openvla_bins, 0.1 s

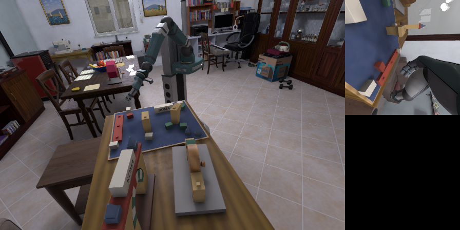R -284 -120 1099, -63 72 28, 8 42 -90, 57, tips 15 11 125, 21 82 126, 4 83 126. Base. Camera 589, -9 -84 -53

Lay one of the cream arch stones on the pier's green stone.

124 132 134 131 122 134 150 128 128 128 128 128 128 128 128 128 128 128 128
